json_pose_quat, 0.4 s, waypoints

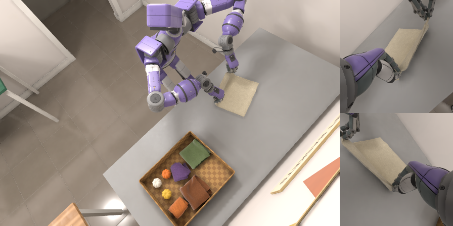R 469 -118 90, -14 -7 -99, 89 43 -16, 0, tips 14 41 125, 20 54 127, 3 54 127, -13 47 122. L 420 116 81, -14 5 -99, -92 35 15, 0, tips 17 -44 122, 21 -59 125, 4 -59 125, -12 -54 122. Base. Camera 827 -675 1311, -40 22 -89, 77 61 -19
{"right": {"position": [0.469, -0.118, 0.090], "rotation": [0.043, -0.531, -0.844, 0.066], "gripper": 0.000, "thumb": [0.014, 0.041, 0.125], "index": [0.020, 0.054, 0.127], "middle": [0.003, 0.054, 0.127], "ring": [-0.013, 0.047, 0.122]}, "left": {"position": [0.420, 0.116, 0.081], "rotation": [0.042, 0.564, -0.822, -0.062], "gripper": 0.000, "thumb": [0.017, -0.044, 0.122], "index": [0.021, -0.059, 0.125], "middle": [0.004, -0.059, 0.125], "ring": [-0.012, -0.054, 0.122]}, "base": [0.000, 0.000, 0.000]}

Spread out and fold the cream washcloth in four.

{"right": {"position": [0.503, -0.114, 0.116], "rotation": [0.078, -0.587, -0.799, 0.103], "thumb": [0.018, 0.064, 0.114], "index": [0.020, 0.037, 0.120], "middle": [0.004, 0.046, 0.123]}, "left": {"position": [0.455, 0.120, 0.109], "rotation": [0.082, 0.643, -0.756, -0.098], "thumb": [0.018, -0.056, 0.116], "index": [0.020, -0.047, 0.121], "middle": [0.005, -0.052, 0.122], "ring": [-0.012, -0.054, 0.121]}, "base": [0.001, 0.000, 0.000]}
